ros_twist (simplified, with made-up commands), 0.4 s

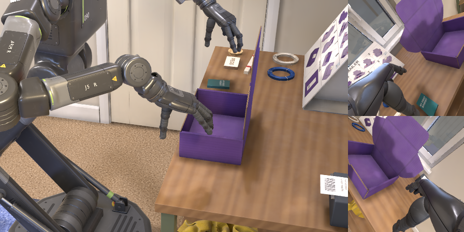R 427 -270 913, 12 6 -99, 90 42 14, 95, tips 15 -8 124, 21 102 126, 4 102 126, -13 102 121, -28 100 105. L 426 271 913, 13 -6 -99, -90 42 -14, 96, tips 15 12 123, 24 -104 125, 6 -106 125, -10 -40 67, -21 -39 61. Base. Camera 678 -1459 1662, -20 84 -50, 97 24 2

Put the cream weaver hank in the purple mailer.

right_twist: {linear: {x: 0.000, y: 0.000, z: 0.000}, angular: {x: 0.00, y: 0.00, z: 0.00}}
right_gripper: {position: 0.095}
right_thumb: {thumb_x: 0.000, thumb_y: 0.000, thumb_z: 0.000}
right_index: {index_x: 0.000, index_y: 0.000, index_z: 0.000}
right_middle: {middle_x: 0.000, middle_y: 0.000, middle_z: 0.000}
right_ring: {ring_x: 0.000, ring_y: 0.000, ring_z: 0.000}
right_little: {little_x: 0.000, little_y: 0.000, little_z: 0.000}
left_twist: {linear: {x: 0.100, y: 0.158, z: -0.019}, angular: {x: 0.02, y: 0.08, z: 0.28}}
left_gripper: {position: 0.069}
left_thumb: {thumb_x: 0.000, thumb_y: -0.045, thumb_z: 0.003}
left_index: {index_x: -0.001, index_y: 0.029, index_z: 0.001}
left_middle: {middle_x: 0.000, middle_y: 0.041, middle_z: 0.002}
left_ring: {ring_x: 0.000, ring_y: 0.000, ring_z: 0.000}
left_little: {little_x: 0.000, little_y: 0.000, little_z: 0.000}
cmd_vel: {linear: {x: 0.000, y: 0.000}, angular: {z: 0.000}}
